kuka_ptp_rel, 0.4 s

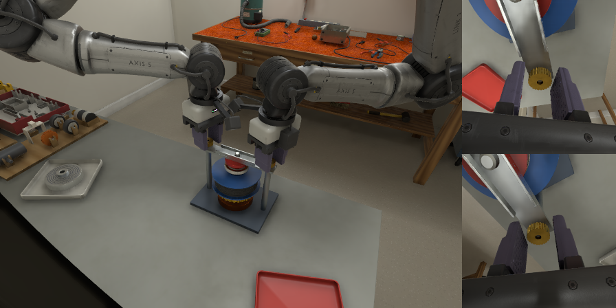R joints 57 11 -132 131 34 -82 -128, 120 -54 171, 0 0 -100, 100 -9 0, 33. L joints -39 12 -38 136 -16 -97 114, 87 99 170, 0 0 -100, -98 20 0, 33. Torso joints 754. Base. Camera 494 321 531, -62 -50 -61, -64 77 2

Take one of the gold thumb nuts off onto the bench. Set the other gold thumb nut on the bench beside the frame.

R: PTP_REL {A1 -5.20, A2 4.12, A3 5.21, A4 -0.26, A5 -1.72, A6 -3.79, A7 14.33}
L: PTP_REL {A1 4.98, A2 5.56, A3 -5.48, A4 -0.06, A5 3.19, A6 -1.91, A7 -12.09}
